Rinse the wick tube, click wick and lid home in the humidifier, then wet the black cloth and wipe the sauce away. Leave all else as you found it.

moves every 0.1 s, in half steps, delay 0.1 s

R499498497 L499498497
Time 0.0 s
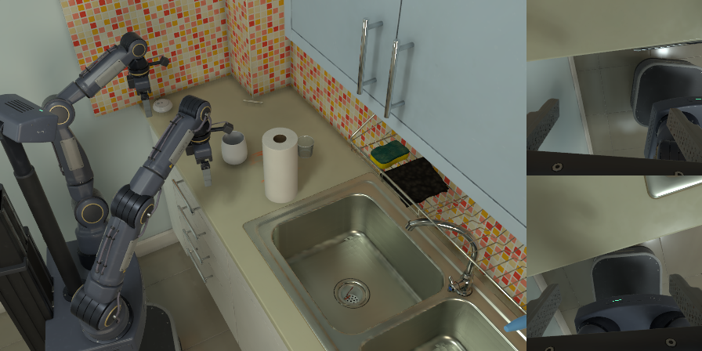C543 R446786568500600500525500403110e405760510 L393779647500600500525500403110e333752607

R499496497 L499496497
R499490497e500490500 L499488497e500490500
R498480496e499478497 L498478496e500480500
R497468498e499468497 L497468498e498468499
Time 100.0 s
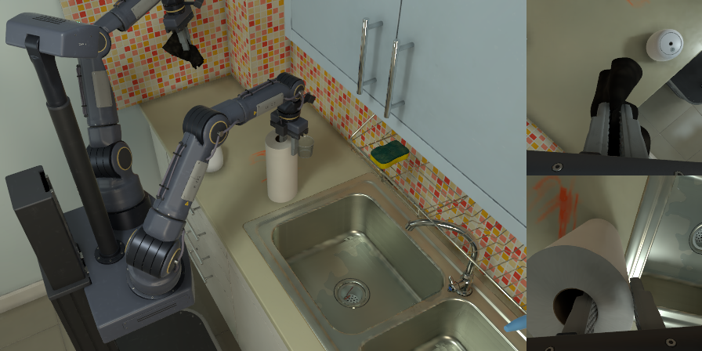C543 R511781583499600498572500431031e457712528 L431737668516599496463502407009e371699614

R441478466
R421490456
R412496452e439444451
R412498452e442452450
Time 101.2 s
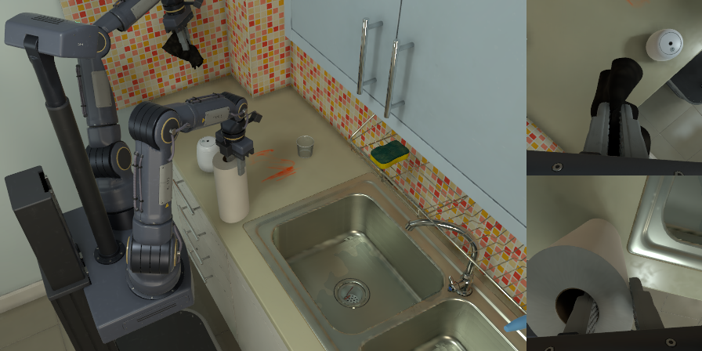C543 R471782563499600499572500431030e433690503 L431737668516599496463502407009e371699614

hold
hold
hold
R499498497
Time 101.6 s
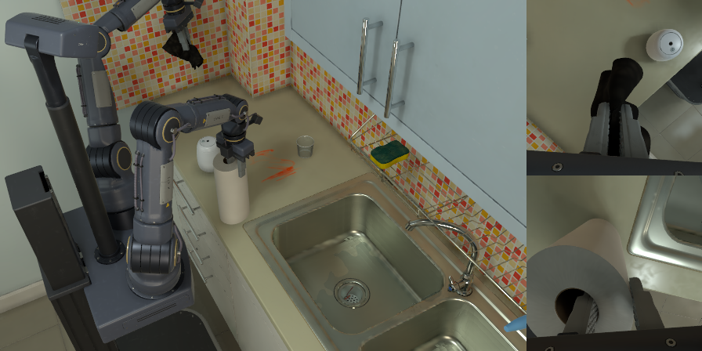C543 R471783563499600499572500431030e433691504 L431737668516599496463502407009e371699614

hold
R499500497500500500520
hold
hold
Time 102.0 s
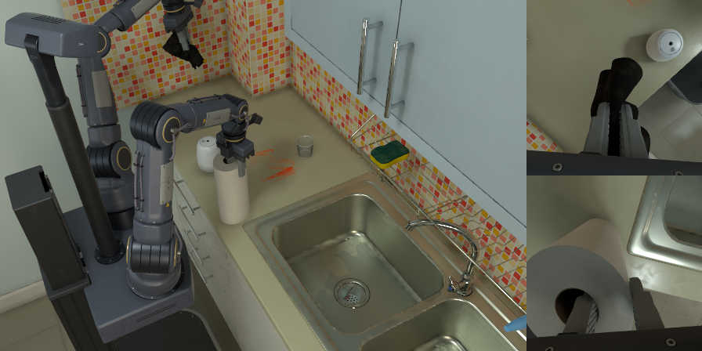C543 R471783563498600499572500431030e433691504 L431737668516599496463502407009e371699614

hold
hold
hold
R498492496
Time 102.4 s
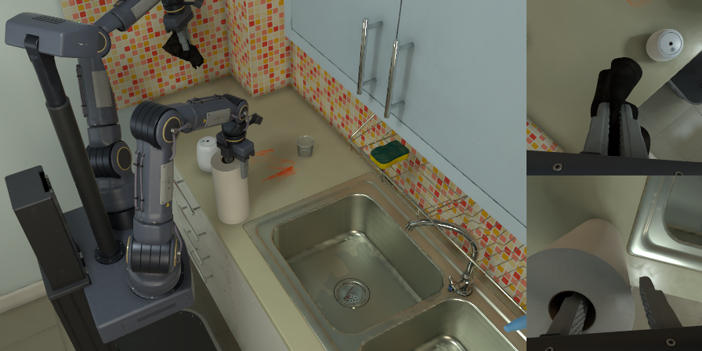C543 R471783563498600499572500431050e433691504 L431737668516599496463502407009e371699614

R498484496
R499468497501498498500
R499448497
R504436498504492498540
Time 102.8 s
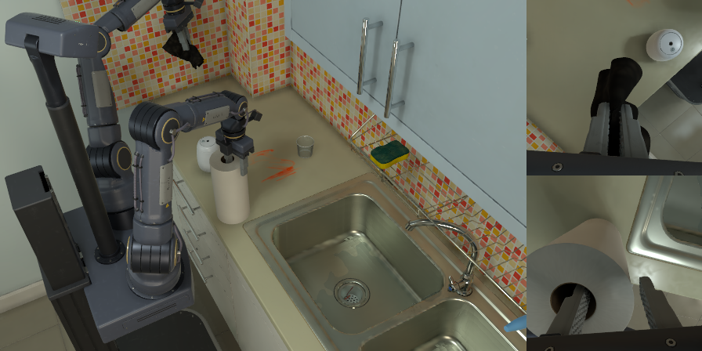C543 R471779563499600499573500432050e433690503 L431737668516599496463502407009e371699614

R508438498508482495540
R514448500515466491540
R518458502519452486540
R522464503521446483540
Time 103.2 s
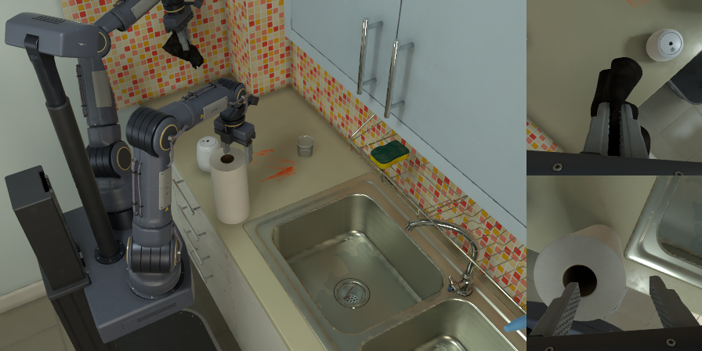C543 R474767563503600507584501446077e433688495 L431737668516599496463502407009e371699614

R522466503521444478500
R525466502521442475500
R525464502519442472500
R522466503517446470500
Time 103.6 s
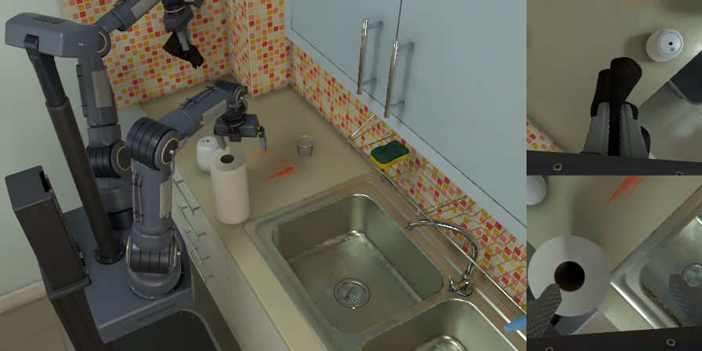C543 R479760564513596524598491483110e435687484 L431737668516599496463502407009e371699614

R521466501516448468500
R517472499513458473500
R512480500509472482500
R507488500505486489500
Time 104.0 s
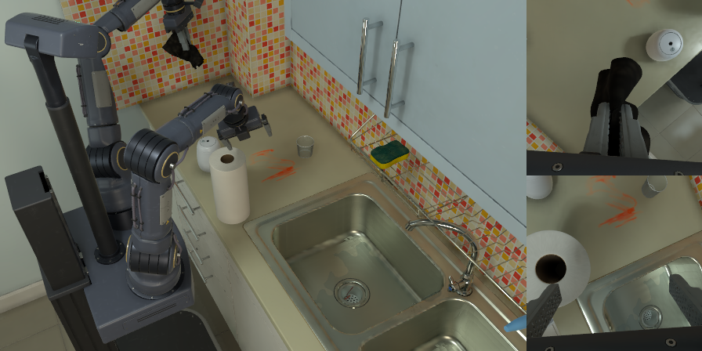C543 R483754565521589540595471515110e435687474 L431737668516599496463502407009e371699614

hold
hold
R498500496500500500500
hold
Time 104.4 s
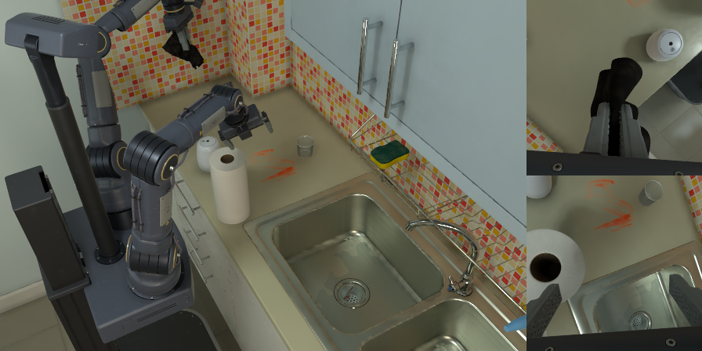C543 R484753565522588542593468518110e436687472 L431737668516599496463502407009e371699614

L499500497
L505510492500502500500
L515526484500506500500
R499498497 L530550472500512500500
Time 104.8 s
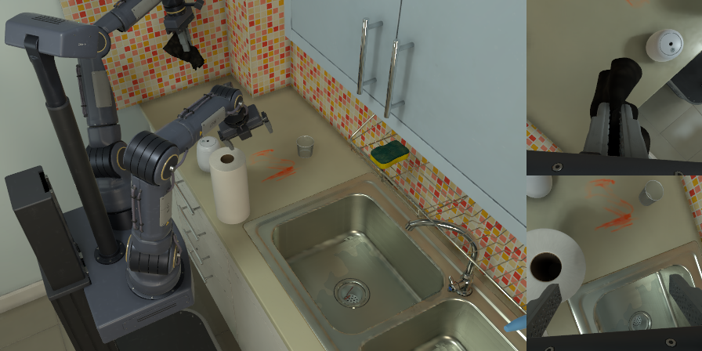C543 R483753565522588542593468518110e436687472 L432739667515599496462502407009e371699614

L544574462498516499500
L554590454498520499500
L555594452498522499500
L556598451498524499500
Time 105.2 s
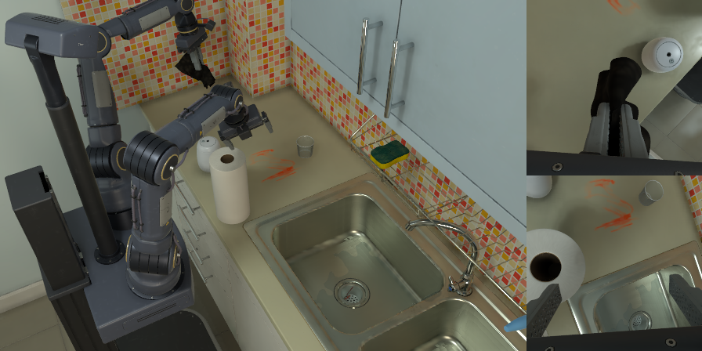C543 R484753565522588542593468518110e436687472 L442755660515599493451501413009e371699615

L556594451498522499500
L558596452498522499500
L558596452498522499500
L555596452498522499500
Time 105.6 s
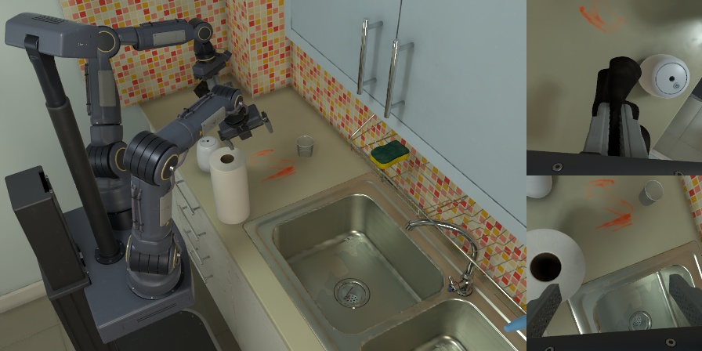C543 R484753565522588542593468518110e436687472 L454776650514598489438500421009e376703620

L555596452498522499500e543544544
L558596452498524496500
L557596453498522496500
L552592457499520497500
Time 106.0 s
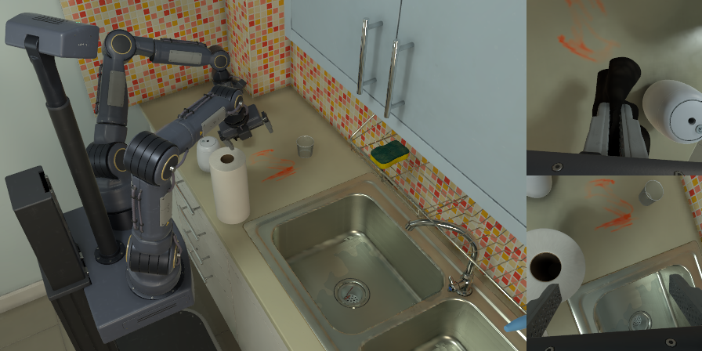C543 R484753565522588542593468518110e436687472 L466797641513598485427500432009e386712629

L544588462499516497500
L530580472499512497500
L518572480
L508568488500504500500
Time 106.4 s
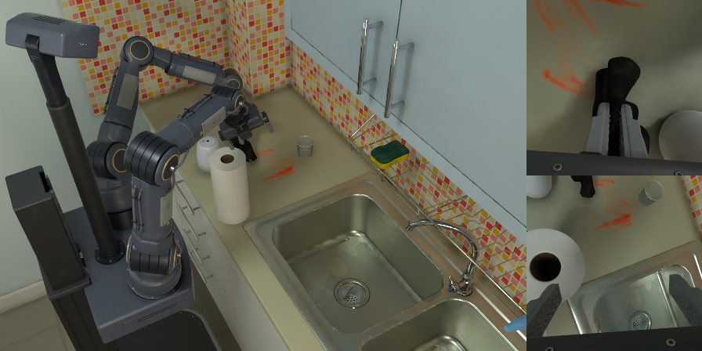C543 R484753565522588542593468518110e436687472 L474815634513598483420500440009e396721635

L504560491
L502544494
L501528496
L499512497
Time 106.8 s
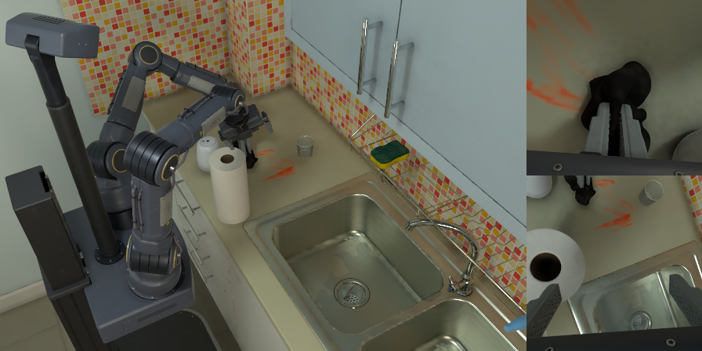C543 R484753565522588542593468518110e436687472 L475826633512598483420500440009e401728637

hold
hold
hold
L498504499
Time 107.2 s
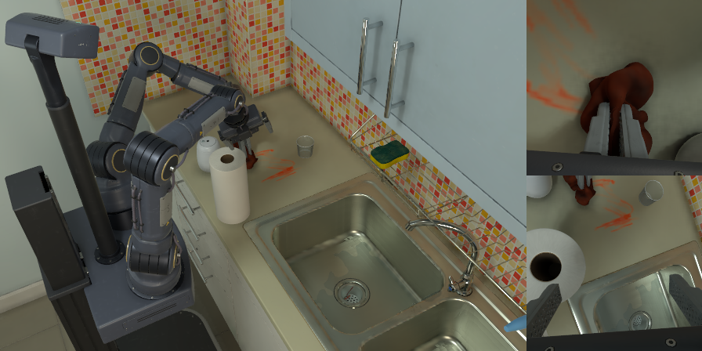C543 R484753565522588542593468518110e436687472 L475827633513598483420500440009e402728637

L499504494
L498504484
L499504466
L500504431
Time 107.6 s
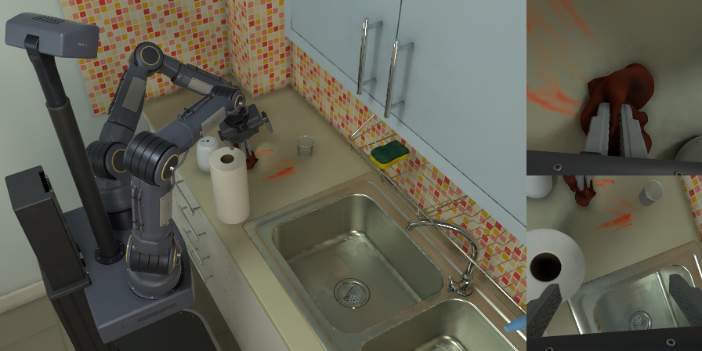C543 R484753565522588542593468518110e436687472 L476828631513598483420500440009e402728637

L505504401
L523504391
L540504390
L547504395
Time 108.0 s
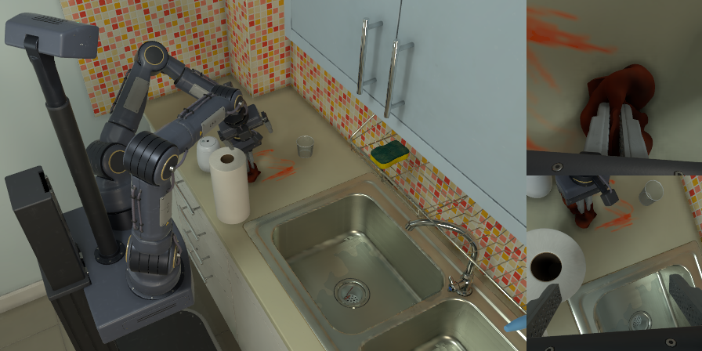C543 R483753565522588542593468518110e436687472 L479828613513598484420500440009e407725632

L548504400
L552504420
L542506454
L506506516
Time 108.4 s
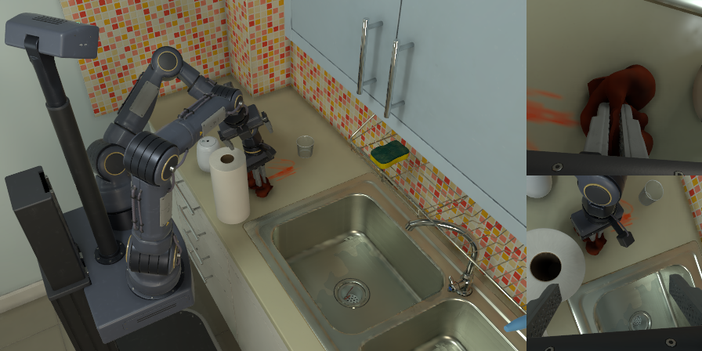C543 R484753565522588542593468518110e436687472 L489828595512598483420500440009e420725625

L469506570
L448506602
L443506606
L443506606
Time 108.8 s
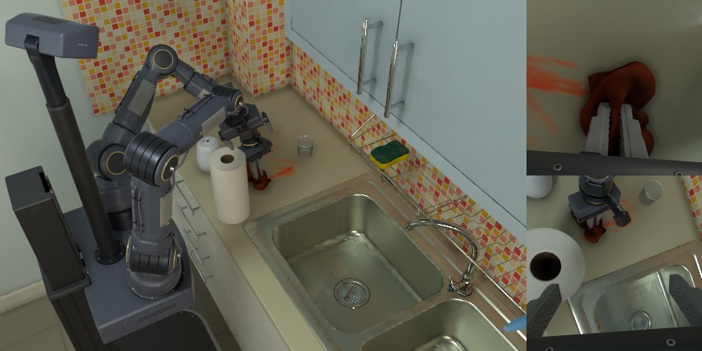C543 R484753565522588542593468518110e436687472 L484828608513598483420500440009e415726629

L447506607
L460506605
L471506600
L472506594
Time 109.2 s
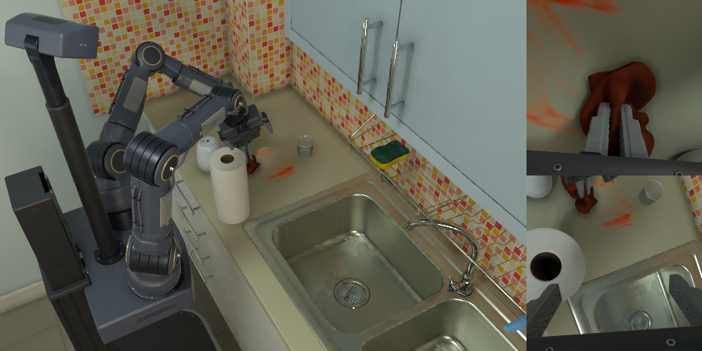C543 R484753565522588542593468518110e436687472 L476828629513598483420500440009e404727636

L479506570
L503506507
L529506445
L544506407
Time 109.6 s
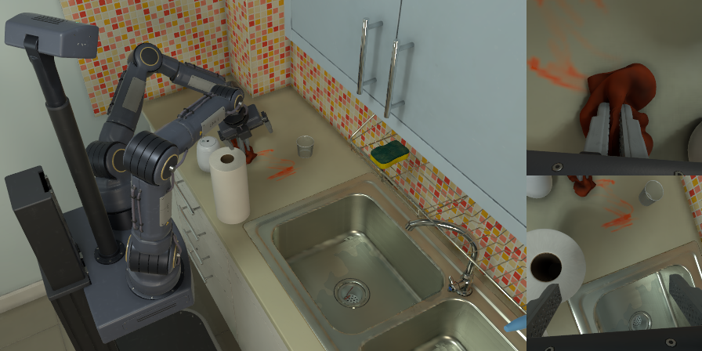C543 R483753565522588542593468518110e436687472 L475828637513598483420500440009e401730638

L548506397
L549506391
L549506391
L548506393
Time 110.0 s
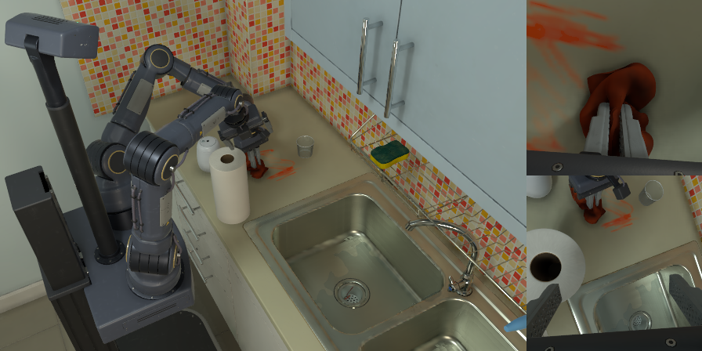C543 R484753565522588542593468518110e436687472 L485829617512598484420500440009e411727632

L550506394
L550506397
L547506416
L528506475
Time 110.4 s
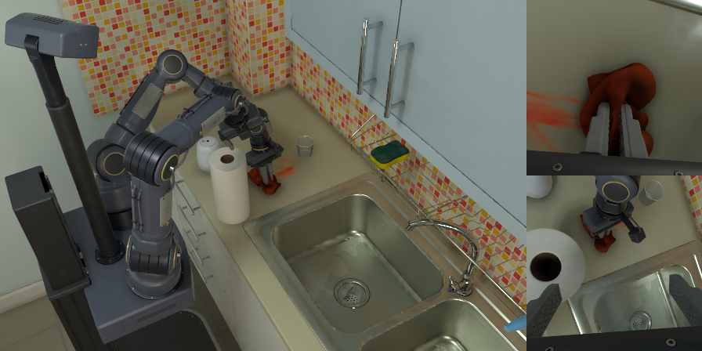C543 R484753565522588542593468518110e436687472 L495828597512598483420500440009e423727624

L501506539
L474508583
L454506599
L444506604
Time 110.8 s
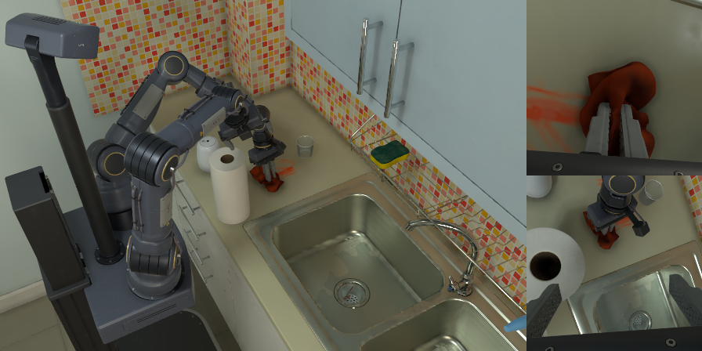C543 R484753565522588542593468518110e436687472 L495828605513598483420500440009e424729625

L442508608
L443508606
L444506604
L444506604
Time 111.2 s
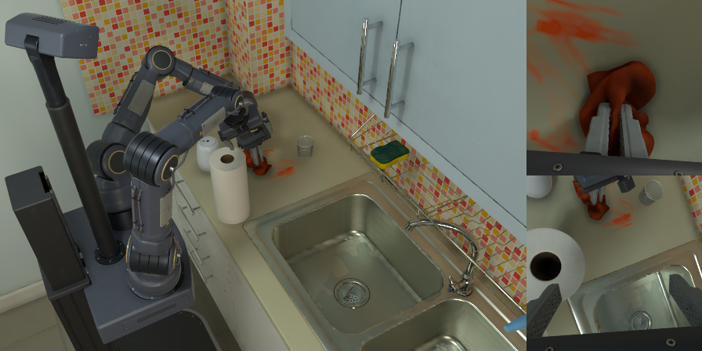C543 R484753565522588542593468518110e436687472 L485828626513598483420500440009e412729633

L454506596
L481506576
L505506547
L510506521
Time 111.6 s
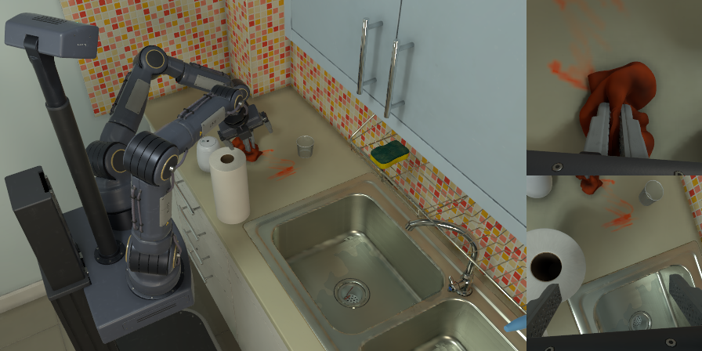C543 R483753565522588542593468518110e436687472 L479828643513598482420500440009e405732638

hold
L499506502
hold
L499506497
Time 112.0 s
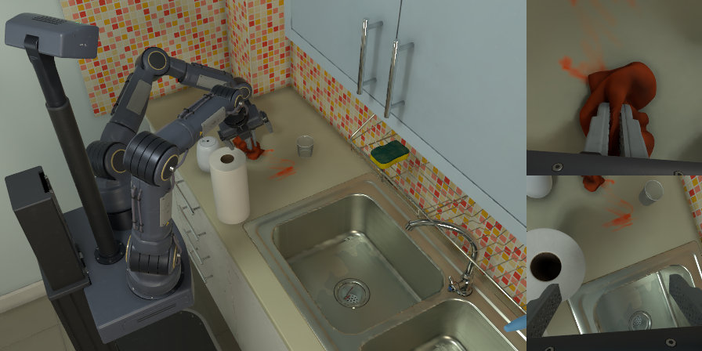C543 R483753565522588542593468518110e436687472 L480828645512598483420500440009e406733638

L516506465
L536506426
L549506396
L548506393
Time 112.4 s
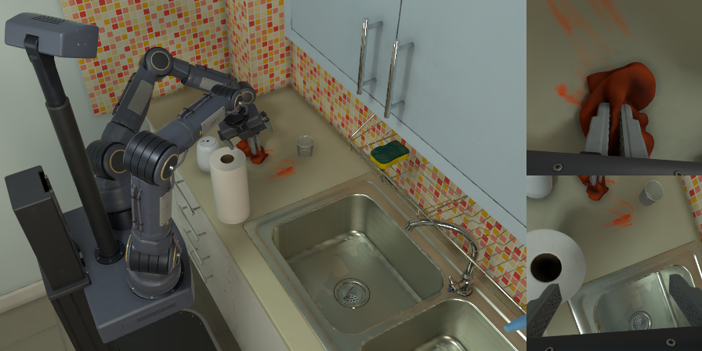C543 R483753565522588542593468518110e436687472 L485829636513598484420500440009e409732636

L549506391
L549506391
L549506391
L548506393
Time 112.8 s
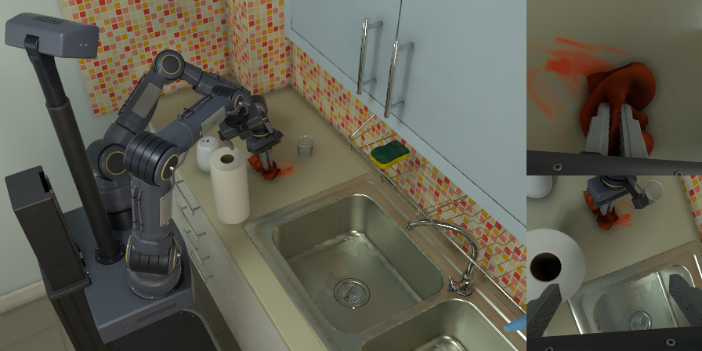C543 R484753565522588542593468518110e436687472 L495828615512598484420500440009e420730629

L550506401
L552506417
L527506477
L496506543
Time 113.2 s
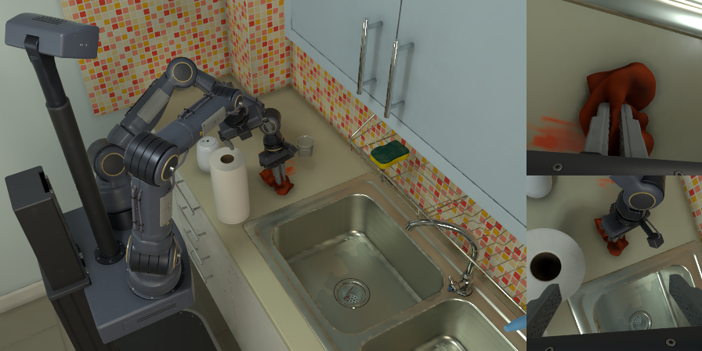C543 R484753565522588542593468518110e436687472 L506828597512598483420500441009e431731620

L467506591
L452508603
L445508607
L444506604
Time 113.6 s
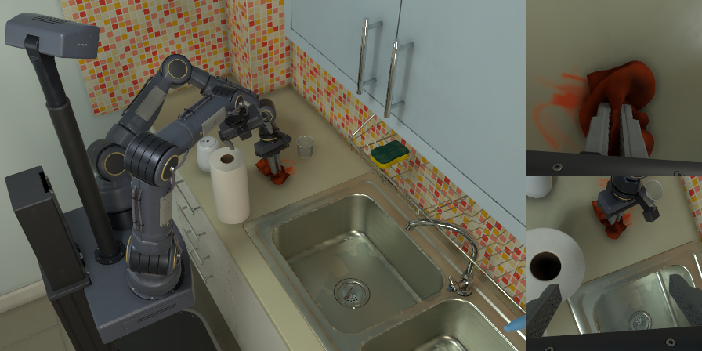C543 R484753565522588542593468518110e436687472 L500828614513598482420500440009e425732626

L442508608
L443508606
L444508604
L446508601
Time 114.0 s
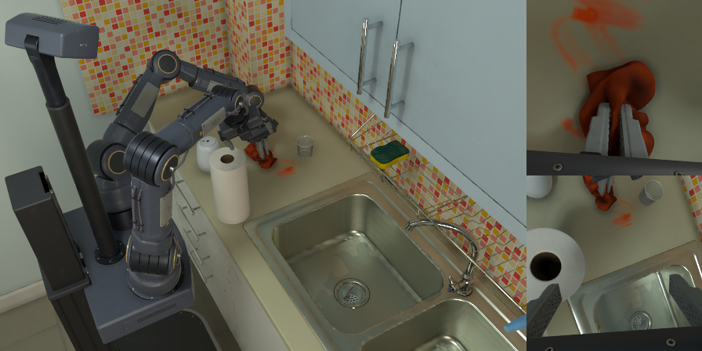C543 R484753565522588542593468518110e436687472 L490829635513598483420500440009e415733633

L476506573
L511506534
L540508476
L548506426
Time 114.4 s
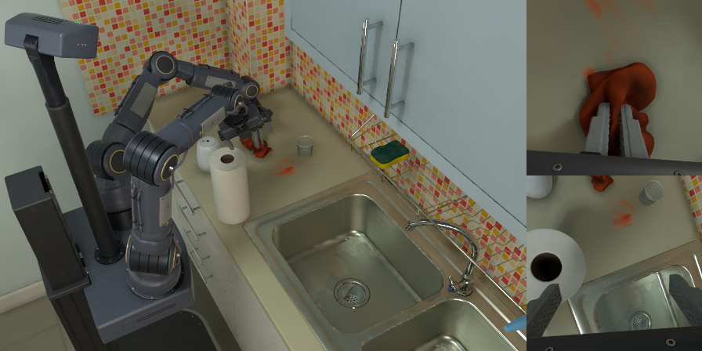C543 R483753565522588542593468518110e436687472 L488829647512598483420500440009e412736637

L550506397
L550506390
L550506394
L547506395
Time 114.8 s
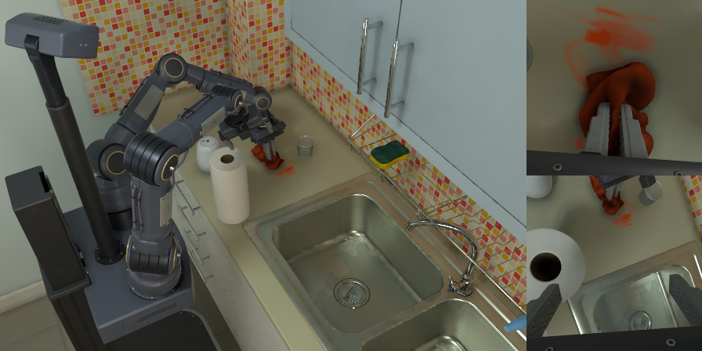C543 R484753565522588542593468518110e436687472 L498829628512598484420500440009e421735631

L549506391
L550506394
L553506408
L551508433
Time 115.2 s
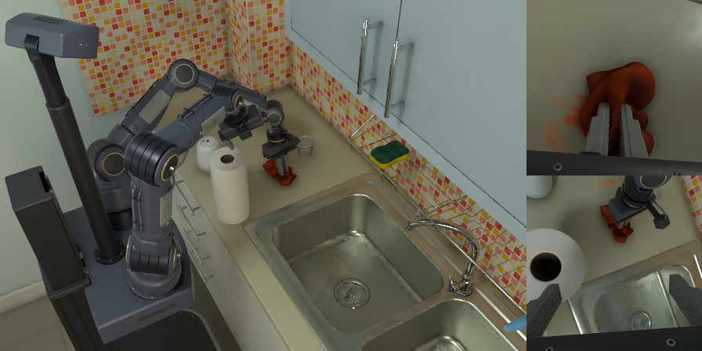C543 R484753565522588542593468518110e436687472 L509828607512598484420500440009e431734622

L522506493
L485506552
L457508596
L446508605
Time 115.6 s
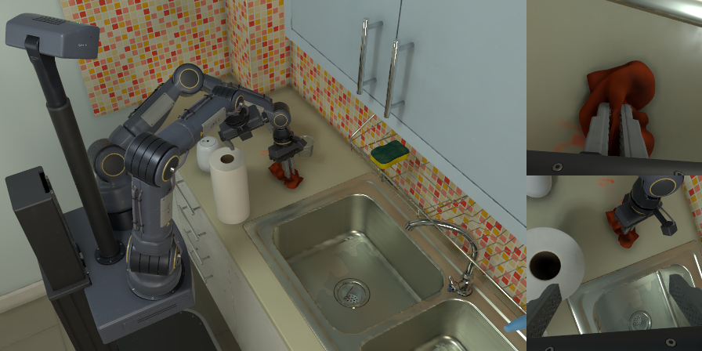C543 R484753565522588542593468518110e436687472 L512828608513598483420500440009e435737619

L444508604
L443508606
L444508604
L443508606
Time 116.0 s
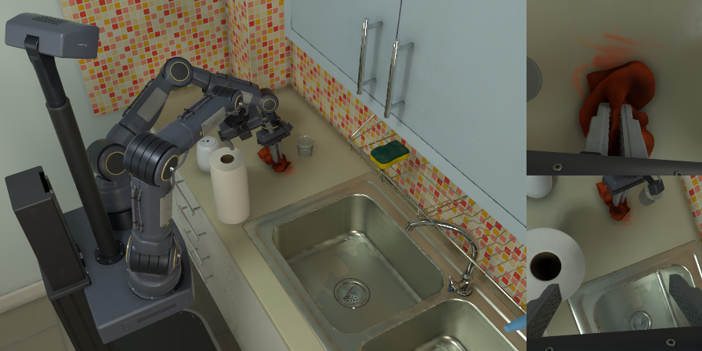C543 R484753565522588542593468518110e436687472 L501829629513598483420500441009e425737629

L444506604
L446508598
L461508568
L481508528
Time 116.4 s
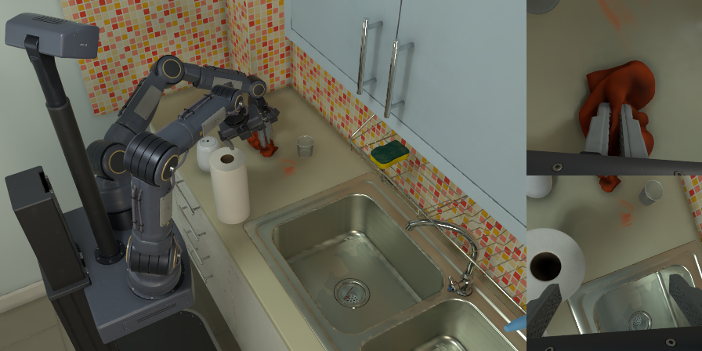C543 R484753565522588542593468518110e436687472 L491829650513598483420500440009e417739636

hold
hold
hold
L511506498
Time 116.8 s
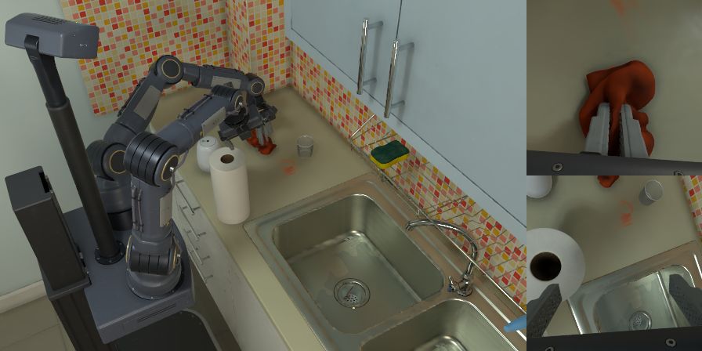C543 R484753565522588542593468518110e436687472 L491829651513598483420500440009e416740636

L534508489
L552508457
L553508422
L552506395
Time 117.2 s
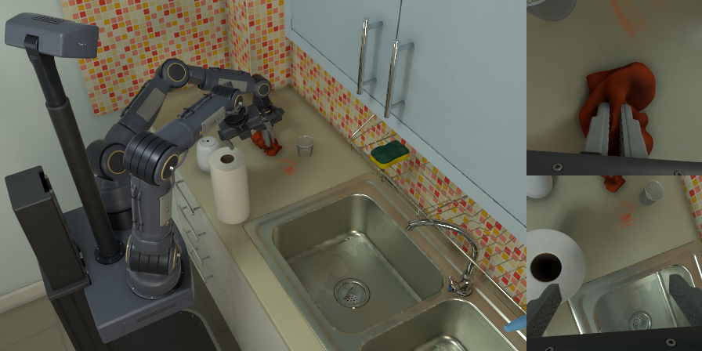C543 R483753565522588542593468518110e436687472 L498829647512598483420500440009e421742634

L549506391
L548508393
L548508393
L549508391
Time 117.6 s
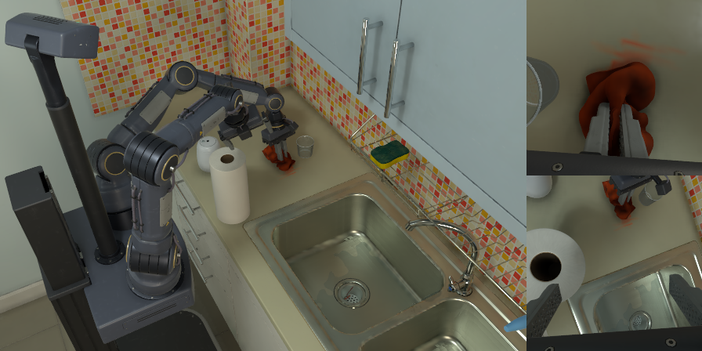C543 R484753565522588542593468518110e436687472 L508829626513598484420500440009e429739627

L549508391
L550508413
L551508440
L524508496
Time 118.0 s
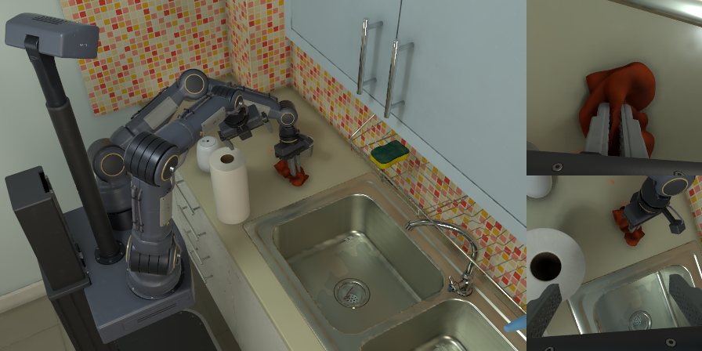C543 R484753565522588542593468518110e436687472 L519829607512598484420500440009e438740617

L482508553
L454508596
L443508606
L443508606
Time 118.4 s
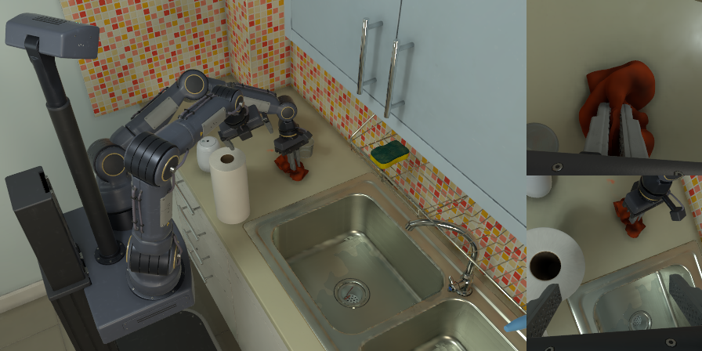C543 R484753565522588542593468518110e436687472 L516829618513598483420500440009e437742619

L444508604
L443508606
L443508606
L450508599
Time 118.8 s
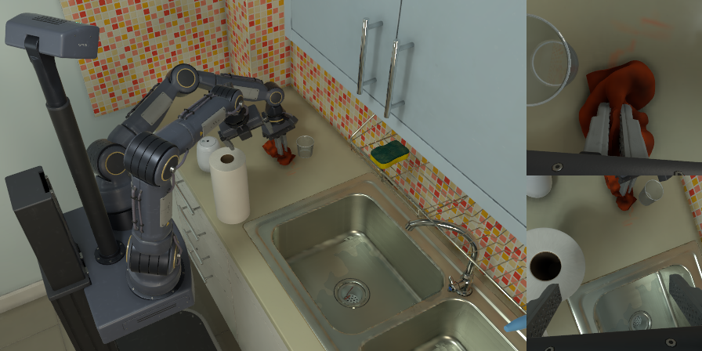C543 R484753565522588542593468518110e436687472 L506829639513598483420500441009e429743628

L460508586
L494508539
L531508477
L546508430
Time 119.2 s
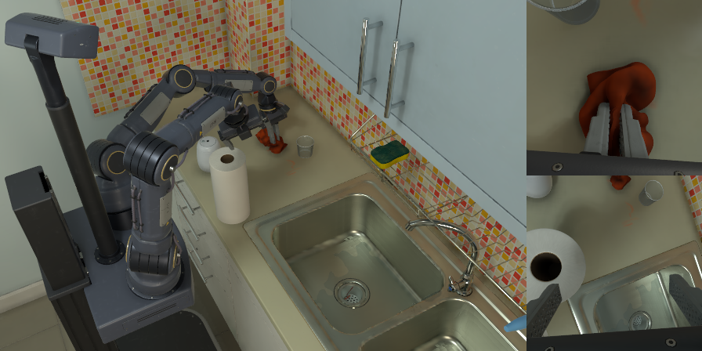C543 R483753565522588542593468518110e436687472 L502829652513598483420500440009e425746633

L534508408
L523508410
L522506419
L531508427
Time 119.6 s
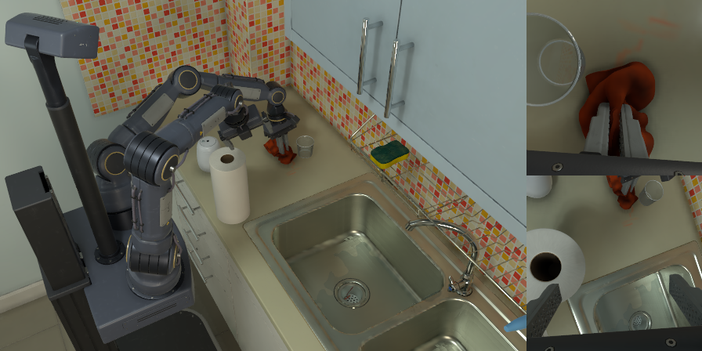C543 R483753565522588542593468518110e436687472 L509829635513598484420501440009e430744627

L543508427
L552508424
L555508419
L554508413
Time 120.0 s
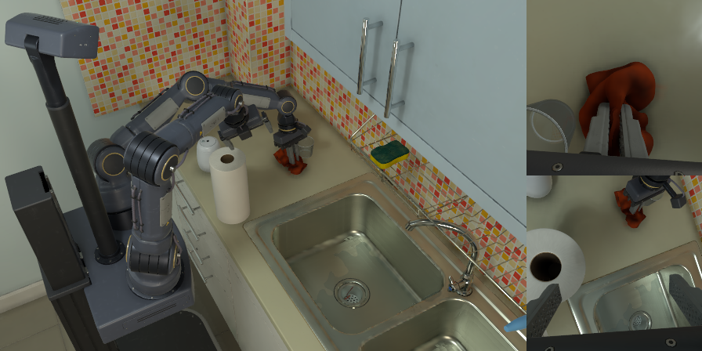C543 R484753565522588542593468518110e436687472 L519829621512598484420500440009e437744620

L553508415
L532508459
L502508516
L468506560
